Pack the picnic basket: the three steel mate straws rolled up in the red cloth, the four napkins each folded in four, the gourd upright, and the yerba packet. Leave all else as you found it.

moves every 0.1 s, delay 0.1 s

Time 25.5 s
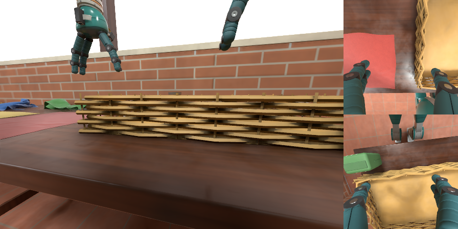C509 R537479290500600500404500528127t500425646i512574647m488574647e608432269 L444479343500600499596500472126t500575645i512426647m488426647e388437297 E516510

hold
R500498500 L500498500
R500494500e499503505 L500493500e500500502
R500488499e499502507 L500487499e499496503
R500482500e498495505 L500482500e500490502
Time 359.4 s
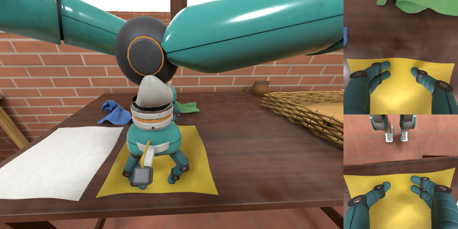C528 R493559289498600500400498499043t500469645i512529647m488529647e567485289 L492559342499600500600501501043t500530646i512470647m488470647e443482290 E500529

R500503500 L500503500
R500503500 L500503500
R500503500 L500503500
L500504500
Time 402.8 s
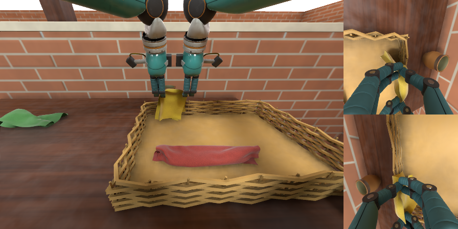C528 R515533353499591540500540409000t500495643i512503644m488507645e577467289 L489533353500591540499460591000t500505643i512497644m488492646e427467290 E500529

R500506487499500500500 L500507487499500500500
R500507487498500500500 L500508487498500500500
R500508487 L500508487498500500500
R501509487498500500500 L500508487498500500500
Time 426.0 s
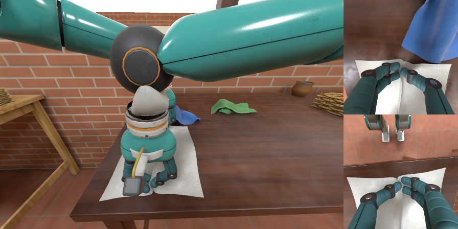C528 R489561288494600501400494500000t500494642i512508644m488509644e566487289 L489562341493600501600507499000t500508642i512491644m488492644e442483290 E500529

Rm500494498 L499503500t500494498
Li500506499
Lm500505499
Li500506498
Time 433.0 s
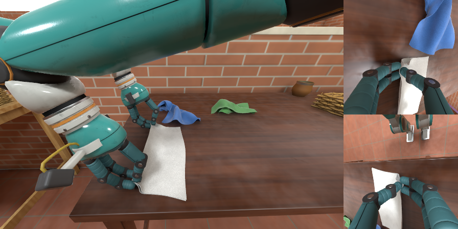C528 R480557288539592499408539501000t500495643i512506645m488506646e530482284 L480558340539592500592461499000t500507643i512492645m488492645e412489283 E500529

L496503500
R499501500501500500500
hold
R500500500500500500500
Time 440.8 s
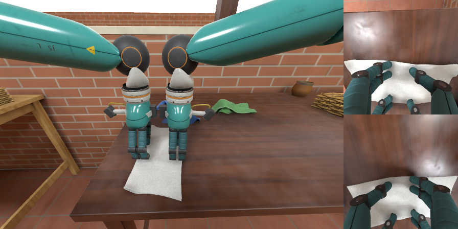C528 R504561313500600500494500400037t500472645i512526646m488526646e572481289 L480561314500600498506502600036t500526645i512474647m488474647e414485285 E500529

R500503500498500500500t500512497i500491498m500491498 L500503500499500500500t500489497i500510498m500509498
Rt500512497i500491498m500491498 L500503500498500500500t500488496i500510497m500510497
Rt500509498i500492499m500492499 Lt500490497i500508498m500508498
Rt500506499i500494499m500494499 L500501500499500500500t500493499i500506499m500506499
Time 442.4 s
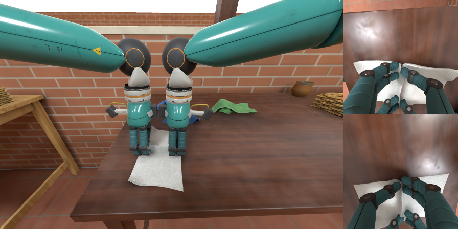C528 R504561313499600495494495400000t500492642i512509644m488511644e571482289 L480561314500600493506507600003t500509642i512489645m488490644e416486285 E500529

R501503499t500505498 L499504500
Rt500506498i500495499m500494498 Li500507498
R501504500499500500500m500494498 L499504500t500494498m500506498
hold
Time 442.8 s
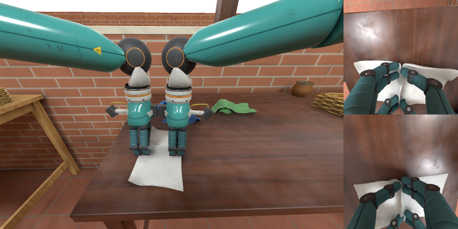C528 R504561313500600495494495400000t500492642i512508645m488510645e571482289 L480561314500600493506507600002t500509642i512489645m488490645e416486285 E500529

Ri500495498m500493498
Rt500507498
hold
R502502499 L499502500
R502498499t500507497i500494498 L499498500500500500500
R501492500500500499500m500492498 L499492500501500500500i500507498
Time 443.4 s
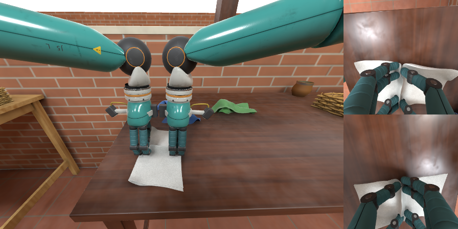C528 R504561313499600494494494400000t500492643i512508645m488510645e571482289 L480561314500600493506507600001t500508642i512489645m488491645e416486285 E500529

R500485501501500500500t500507497 L499485500502500500500i500507498m500506498
R500482500501500500500 L499481500502500500500t500494498
R501482499501500499500t500508497i500493498m500492497 L500481499502500500500
R501482500 L499482499i500506498m500506498
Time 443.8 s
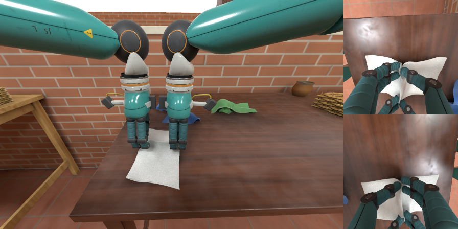C528 R504554313500600496494496400000t500492643i512508645m488509646e572478290 L480554314500600496506504600000t500508643i512491645m488491645e414482285 E500529

R500482500501500500500t500509496 L499482500m500507498
R500482500i500493497 L500482500500499500500t500493497
R500481500m500492497 L500481500501499500500i500507497
R501482500500499500500 L500482500m500507497
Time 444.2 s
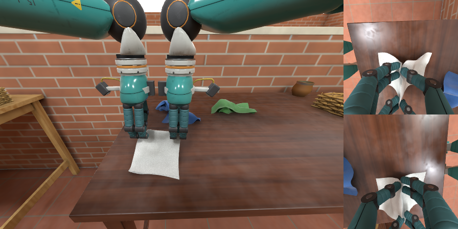C528 R504546313500600497494497400000t500492644i512508646m488509646e574474290 L480546314500600497505503600000t500508643i512491645m488491646e412478286 E500529

R500482501501499500500 L500482501
R500482501 L500482501500500500500
R500482501 L500482501501500500500
R500482502501499500500e500486500 L500482501
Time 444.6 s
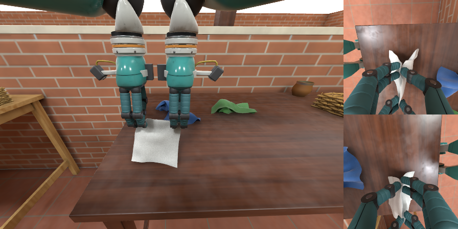C528 R505537313500600498495498400000t500492644i512508646m488508646e575469290 L480537314500600498505502600000t500508643i512491645m488491646e412473286 E500529

R500482502 L499482501500499501500
R501484501 L500484501501499500500
R501488501 L500488500
R500493501 L500493500
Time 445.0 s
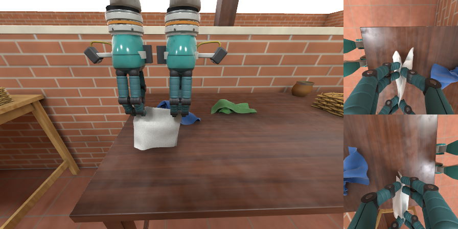C528 R505530314500600499496499400000t500492644i512508646m488508646e575464290 L480530315500600500504500600000t500508643i512491645m488491646e411469286 E500529

hold
R500500500
hold
hold
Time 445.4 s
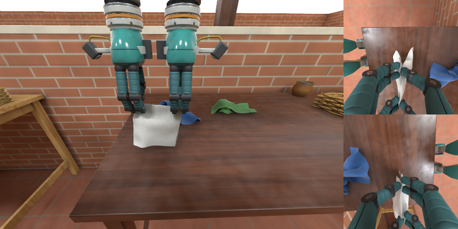C528 R505528314500600499496499400000t500492644i512508646m488508646e575463290 L480528315500600500504500600000t500508643i512491645m488491646e411468286 E500529

hold
hold
hold
hold
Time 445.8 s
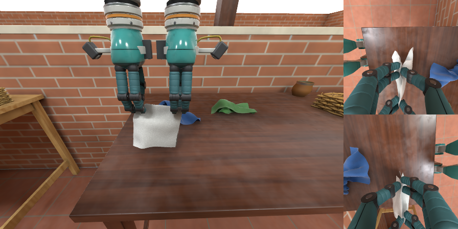C528 R505528314500600499496499400000t500492644i512508646m488508646e575463290 L480528315500600500504500600000t500508643i512491645m488491646e411468286 E500529

hold
hold
hold
hold
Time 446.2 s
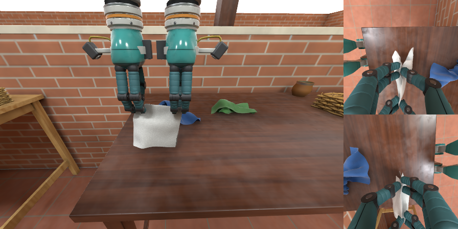C528 R505528314500600499496499400000t500492644i512508646m488508646e575463290 L480528315500600500504500600000t500508643i512491645m488491646e411468286 E500529

E500502
E500517
E500545
E500576
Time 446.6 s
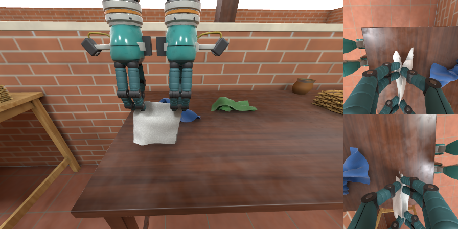C530 R505528314500600499496499400000t500492644i512508646m488508646e575462290 L480528315500600500504500600000t500508643i512491645m488491646e411467286 E500531

E500594
E500592
E500567
hold
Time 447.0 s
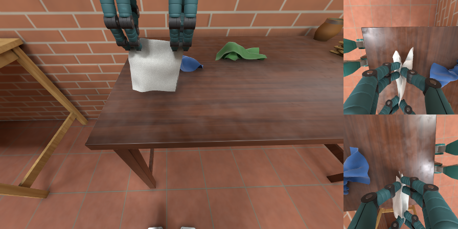C552 R504521318500600499496499400000t500492644i512508646m488508646e575455294 L480521319500600500504500600000t500508643i512491645m488491646e411460290 E500552

hold
hold
hold
hold
hold
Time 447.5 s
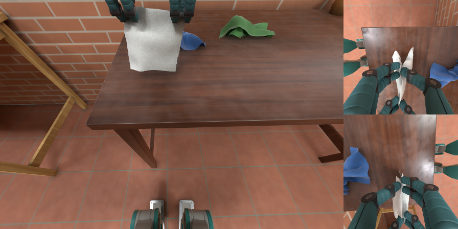C557 R504519319500600499496499400000t500492644i512508646m488508646e575454296 L480519320500600500504500600000t500508643i512491645m488491646e411459291 E500557

hold
E500490
E500465
E500433
E500409
E500405
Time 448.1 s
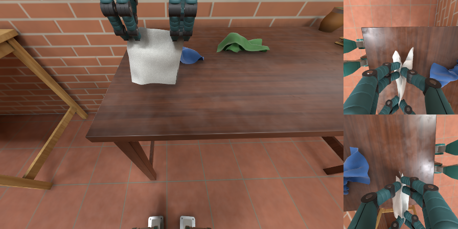C550 R504521318500600499496499400000t500492644i512508646m488508646e575456294 L480521319500600500504500600000t500508643i512491645m488491646e411461289 E500550

E500423
hold
hold
hold
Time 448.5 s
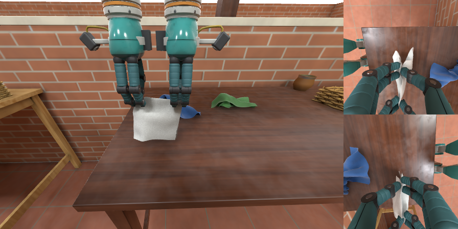C530 R505528314500600499496499400000t500492644i512508646m488508646e575463290 L480528315500600500504500600000t500508643i512491645m488491646e411468286 E500530

hold
hold
hold
hold
R503497504 L503498504
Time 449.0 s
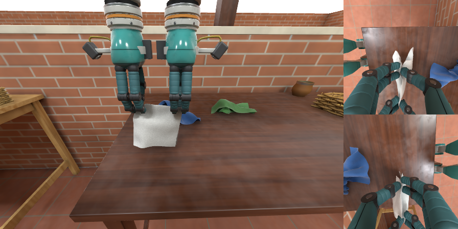C528 R505528314500600499496499400000t500492644i512508646m488508646e575463290 L480528315500600500504500600000t500508643i512491645m488491646e411468286 E500529

R507494508 L506495508
R511491513501499500500 L511491513500499501500
R513490517 L513489516
R514488519500499500500 L514488517
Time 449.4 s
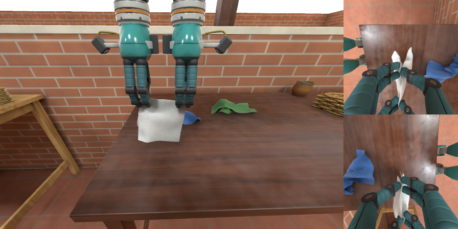C528 R508526318500600500497500400000t500492644i512508646m488508646e577462290 L484526319500600500503500600000t500508643i512491645m488491646e415467287 E500529

R514488518 L515488518500499500500
R515488518 L515489518
R515489518501499500500 L514489517
R514488519 L514488517501499500500
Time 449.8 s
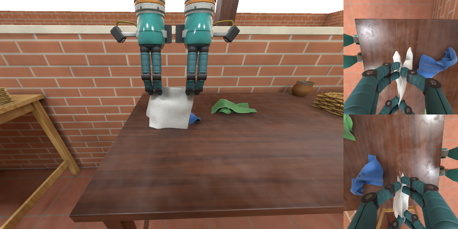C528 R515520327500600500497500400000t500492644i512508646m488508646e579460289 L490521327500600499502501600000t500508643i512491645m488491646e425464290 E500529

R514488519 L515488518
R514488518500499500500 L515489518
R514488518 L514489517500499500500
R514488518 L514488517
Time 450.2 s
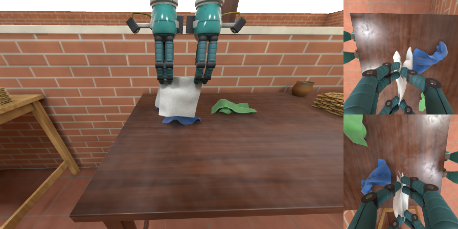C528 R521515335500600500499500400000t500492644i512508646m488508646e580458288 L496515335500600499501501600000t500508643i512491645m488491646e435462291 E500529

R514489518501499499500 L515488518501499500500
R514489518e497492500 L515488518
R514489518500499500500e496492500 L514489517
R512490515 L511491514500499500500
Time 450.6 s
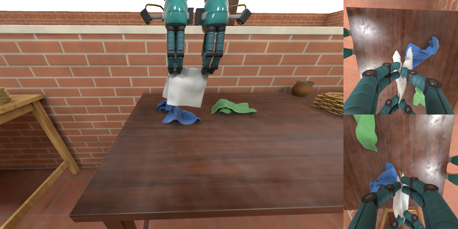C528 R527510343500600501500501400000t500492644i512508646m488508646e579455289 L503510343500600500500500600000t500508643i512491645m488491646e448458291 E500529

R508493510 L508493510
L504497505
R500499501 L501499502501500500500
hold
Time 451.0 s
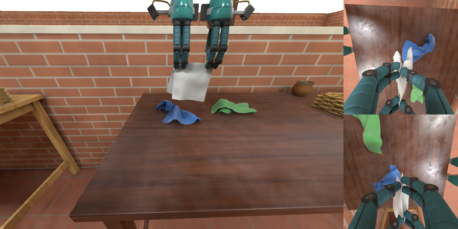C528 R530508347500600500501500400000t500492644i512508646m488508646e577454289 L506508346500600499499501600000t500508643i512491645m488491646e458456289 E500529

hold
hold
hold
hold
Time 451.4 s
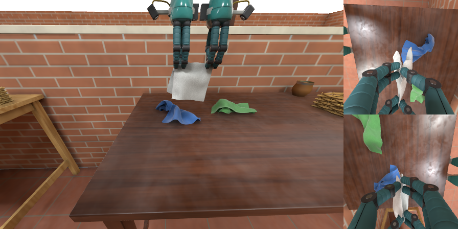C528 R530508347500600500501500400000t500492644i512508646m488508646e577454289 L506508346500600500499500600000t500508643i512491645m488491646e458456289 E500529

L500500500
B500498500
B500496500
B501495500
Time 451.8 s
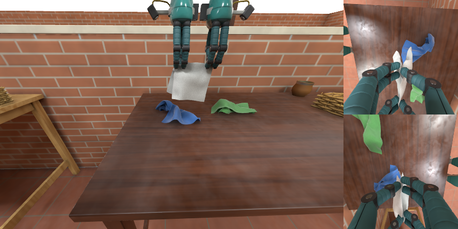C528 R530507347500600500501500400000t500492644i512508646m488508646e577454289 L506508346500600500499500600000t500508643i512491645m488491646e458456289 E500529

B501494500
B501492500
B501491500
B501489500
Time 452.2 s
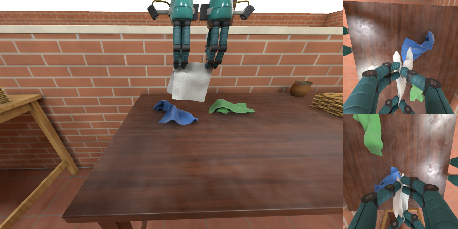C528 R530508347500600500501500400000t500492644i512508646m488508646e577454289 L506508346500600500499500600000t500508643i512491645m488491646e458456289 E500529

B501488500
B501486500
B501485500
B502484500
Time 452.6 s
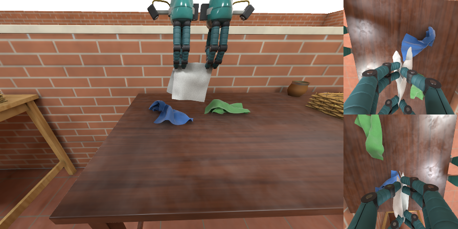C528 R530508347500600500501500400000t500492644i512508646m488508646e576454289 L506508346500600500499500600000t500508643i512491645m488491646e457456289 E500529

B502483500
B502481500
B502479500
B502478500
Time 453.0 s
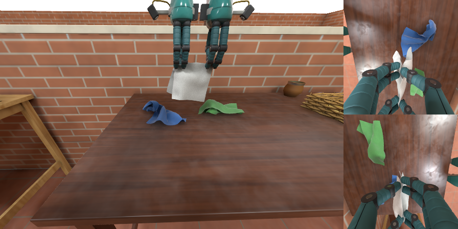C528 R530508347500600500501500400000t500492644i512508646m488508646e576454289 L506508346500600500499500600000t500508643i512491645m488491646e457456289 E500529

B502477501
B503476501
B503475500
B502474500
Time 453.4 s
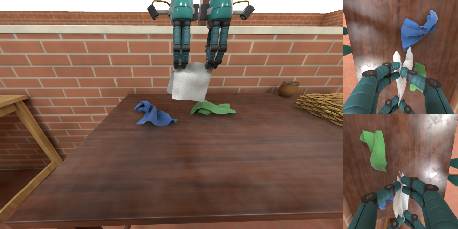C528 R530507347500600500501500400000t500492644i512508646m488508646e576454289 L506508346500600500499500600000t500508643i512491645m488491646e457456289 E500529

B502473500
B503472500
B503470500
B503469500
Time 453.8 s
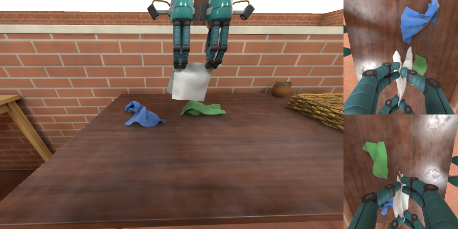C528 R530507347500600500501500400000t500492644i512508646m488508646e576454289 L506508346500600500499500600000t500508643i512491645m488491646e457456289 E500529

B503468500
B504467500
B504467500
B503466500
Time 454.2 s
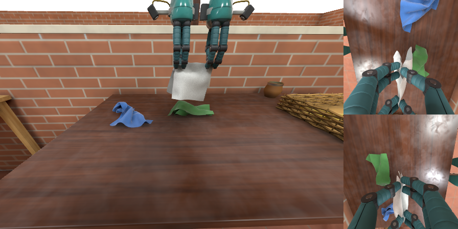C528 R530507347500600500501500400000t500492644i512508646m488508646e575454289 L506508346500600500499500600000t500508643i512491645m488491646e456456289 E500529

B503466501
B504465501
B504463500
B504463500
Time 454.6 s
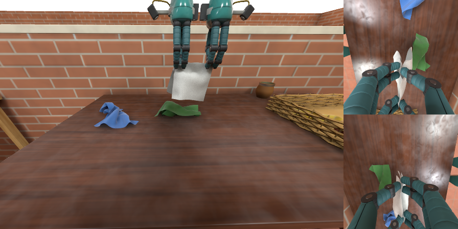C528 R530507347500600500501500400000t500492644i512508646m488508646e575454289 L506508346500600500499500600000t500508643i512491645m488491646e456456289 E500529

B504462500
B504462500
B503462500
B503461500
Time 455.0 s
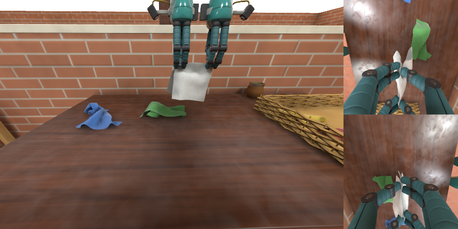C528 R530508347500600500501500400000t500492644i512508646m488508646e575454288 L506508346500600500499500600000t500508643i512491645m488491646e456456289 E500529

B504460500
B504460500
B504460501
B504460501
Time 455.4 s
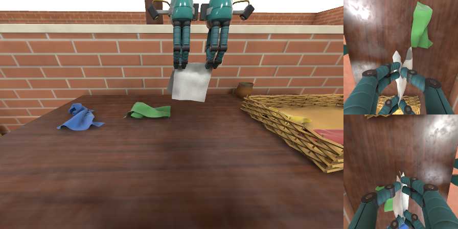C528 R530508347500600500501500400000t500492644i512508646m488508646e575454288 L506508346500600500499500600000t500508643i512491645m488491646e456456289 E500529

B504460500
B504460500
B504459500
B504459500
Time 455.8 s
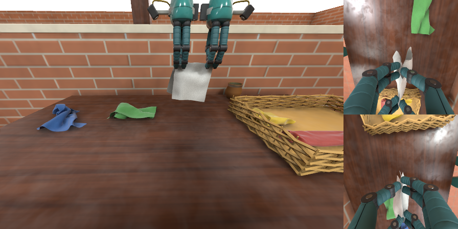C528 R530508347500600500501500400000t500492644i512508646m488508646e575454288 L506508346500600500499500600000t500508643i512491645m488491646e456456289 E500529

B505460500
B505460500
B504460500
B504460501
